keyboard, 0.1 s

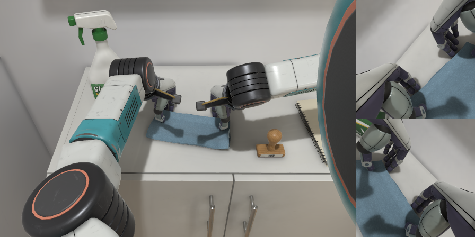R 89 570 551, 0 100 0, -15 0 99, 31, tips 15 26 122, 21 71 123, 4 71 123, -13 71 119, -28 73 108. L -47 569 581, 0 100 0, -35 0 -94, 31, tips 15 -25 121, 21 -71 123, 4 -71 123, -13 -72 119, -28 -73 107. Camera 589, -2 71 70, 100 3 0

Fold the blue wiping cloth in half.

R> thumb 0 3 0 index 0 1 1 middle 0 -3 0 ring 0 -2 0 little 0 -3 -1 L> s1 thumb 0 -1 0 middle 0 2 0 ring 0 1 0 little 0 5 0
